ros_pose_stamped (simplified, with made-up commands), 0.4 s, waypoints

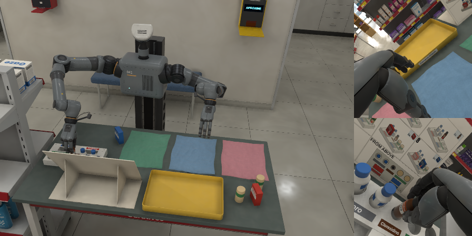R 648 -227 109, 2 -2 -100, 100 8 2, 23, tips 17 24 124, 25 64 124, 6 63 125, -14 43 56. L 416 442 195, 0 0 -100, -100 0 0, 96, tips 17 13 122, 29 -106 123, 6 -107 125, -18 -107 121. Base. Camera 1857 524 1200, -83 -13 -55, -19 98 4
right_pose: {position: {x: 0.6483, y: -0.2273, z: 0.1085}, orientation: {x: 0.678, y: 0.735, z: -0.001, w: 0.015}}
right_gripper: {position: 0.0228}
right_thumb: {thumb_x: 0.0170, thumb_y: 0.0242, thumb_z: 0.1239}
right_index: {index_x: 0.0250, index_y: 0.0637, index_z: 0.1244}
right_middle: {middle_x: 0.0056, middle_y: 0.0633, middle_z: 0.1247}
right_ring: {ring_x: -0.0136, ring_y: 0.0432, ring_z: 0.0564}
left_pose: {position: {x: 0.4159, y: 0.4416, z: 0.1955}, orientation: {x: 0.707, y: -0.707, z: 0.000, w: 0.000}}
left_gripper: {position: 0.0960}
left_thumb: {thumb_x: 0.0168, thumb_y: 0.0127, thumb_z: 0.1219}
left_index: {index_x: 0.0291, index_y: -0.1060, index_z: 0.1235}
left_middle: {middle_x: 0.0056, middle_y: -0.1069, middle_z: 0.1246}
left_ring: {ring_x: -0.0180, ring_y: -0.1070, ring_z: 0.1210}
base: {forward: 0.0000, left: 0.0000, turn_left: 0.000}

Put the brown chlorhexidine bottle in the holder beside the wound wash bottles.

right_pose: {position: {x: 0.6472, y: -0.2252, z: 0.1033}, orientation: {x: 0.677, y: 0.735, z: -0.013, w: 0.040}}
right_gripper: {position: 0.0080}
right_thumb: {thumb_x: 0.0172, thumb_y: 0.0330, thumb_z: 0.1223}
right_index: {index_x: 0.0250, index_y: 0.0616, index_z: 0.1238}
right_middle: {middle_x: 0.0056, middle_y: 0.0574, middle_z: 0.1218}
right_ring: {ring_x: -0.0135, ring_y: 0.0432, ring_z: 0.0564}
left_pose: {position: {x: 0.4159, y: 0.4416, z: 0.1954}, orientation: {x: 0.707, y: -0.707, z: 0.000, w: 0.000}}
